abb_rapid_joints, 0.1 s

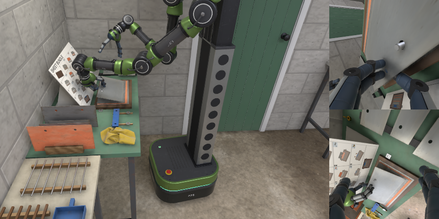R joints 34 -3 131 51 -87 143, 469 -320 989, 31 24 -92, -86 -33 -38, 126, tips 0 -75 145, 12 74 146, -12 74 147. L joints -23 39 52 15 -88 -131, 544 -110 864, -63 -46 -63, 64 15 -75, 0, tips 0 11 146, 12 -6 146, -12 -4 145. Torso joints 622. Base. Camera 536 1246 1583, -24 -80 -56, -97 25 5
T_ROB_R: MoveAbsJ [34.4,-3.3,131.5,51.1,-86.8,142.9], vmax, fine, tool0;
T_ROB_R: g_MoveTo 126.1;
T_ROB_R: Set_thumb [0.0,-75.1,145.3];
T_ROB_R: Set_index [11.5,73.9,146.5];
T_ROB_R: Set_middle [-11.5,74.2,146.7];
T_ROB_L: MoveAbsJ [-23.1,38.5,51.9,15.2,-88.3,-131.5], vmax, fine, tool0;
T_ROB_L: g_MoveTo 0.0;
T_ROB_L: Set_thumb [0.0,10.8,146.2];
T_ROB_L: Set_index [11.5,-5.8,145.8];
T_ROB_L: Set_middle [-11.5,-4.4,144.8];
Set_torso [621.7];
Set_base [0.0,0.0,0.0];

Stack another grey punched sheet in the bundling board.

T_ROB_R: MoveAbsJ [34.5,-3.3,131.6,51.1,-86.8,142.9], vmax, fine, tool0;
T_ROB_R: Set_thumb [0.0,-75.7,145.2];
T_ROB_R: Set_index [11.5,73.7,146.5];
T_ROB_R: Set_middle [-11.5,74.6,146.1];
T_ROB_L: MoveAbsJ [-23.4,36.6,54.4,14.5,-86.5,-131.7], vmax, fine, tool0;
T_ROB_L: g_MoveTo 2.5;
T_ROB_L: Set_thumb [0.0,12.8,145.2];
T_ROB_L: Set_index [11.5,-8.8,145.8];
T_ROB_L: Set_middle [-11.5,-8.4,144.8];
Set_base [0.0,0.1,0.0];
